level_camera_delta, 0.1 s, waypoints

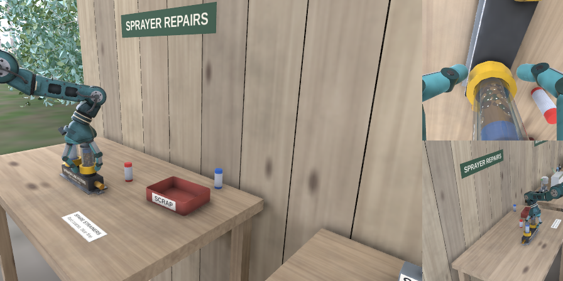R -418 371 978, 11 99 7, 83 -13 54, 65, tips 0 -41 152, 35 20 153, -35 20 152. Base. Camera 452, 1 27 96, 100 -2 0

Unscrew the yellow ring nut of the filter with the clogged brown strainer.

R501499500500557500499t500501500i500499500m500500500 B500500500
